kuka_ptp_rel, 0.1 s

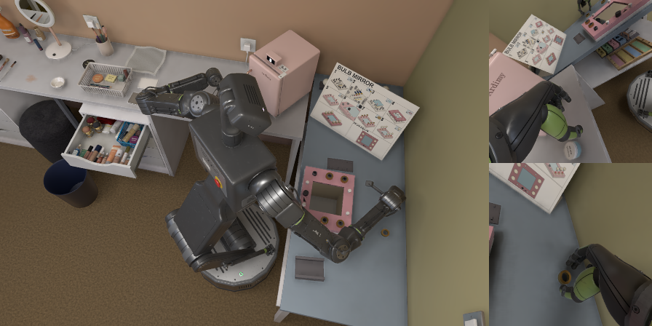R joints 27 40 -21 76 48 -54 -5, 568 -366 39, 3 1 -100, 98 18 3, 42, tips 15 18 124, 24 75 125, 7 75 126, -10 40 66, -21 39 60. L joints -52 49 43 136 79 -64 -28, 254 339 137, -1 0 -100, -78 63 0, 37, tips 15 -12 124, 15 -82 125, 6 -44 74, -9 -41 66, -21 -39 60. Torso joints 443. Base. Camera -281 -530 1441, 27 41 -87, 84 -55 0

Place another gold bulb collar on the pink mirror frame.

R: PTP_REL {A1 0.24, A2 -0.46, A3 -0.19, A4 -1.51, A5 0.28, A6 0.88, A7 -1.00}
R: GRIP(41.6)
